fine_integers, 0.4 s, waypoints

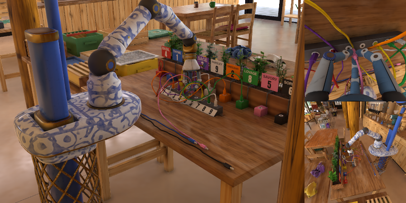R 570 40 896, -15 -25 -96, -51 -81 29, 6, tips 0 -14 145, 8 4 145, -9 4 145. Base. Camera -515 -1207 1505, 52 77 -38, 82 -57 -4
57039,4035,89578,27397,-7963,-1024,629,0,-1416,14461,846,437,14525,-879,418,14497,0,0,0

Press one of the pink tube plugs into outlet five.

56888,4870,89578,27376,-7971,-842,3834,0,1567,12373,-2868,-1622,10724,2834,-1643,10796,0,1,1
